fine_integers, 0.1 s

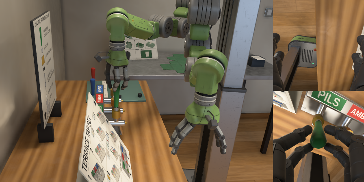R 399 304 250, 0 0 -100, 58 -81 0, 19, tips 18 -17 147, 18 18 147, -18 18 147, -18 -18 146. L 115 596 188, 0 0 -100, 99 13 0, 126, tips 18 74 147, 18 -74 147, -18 -74 147, -18 74 147. Base. Camera 278 1280 648, 4 -92 -39, -100 -6 4
39889,30367,24999,29873,9638,5,1914,1836,-1743,14698,1842,1771,14670,-1842,1781,14661,-1842,-1761,14640,11492,59624,18818,-20692,-23626,-4,12610,1842,7399,14658,1842,-7407,14654,-1842,-7407,14654,-1842,7407,14654,0,0,0

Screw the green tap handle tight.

39887,30422,25002,27111,15804,-21,1956,1836,-1787,14696,1842,1831,14651,-1842,1835,14642,-1842,-1813,14643,11497,59625,18829,-20694,-23628,-11,12610,1842,7401,14657,1842,-7407,14654,-1842,-7407,14654,-1842,7408,14653,6,12,1
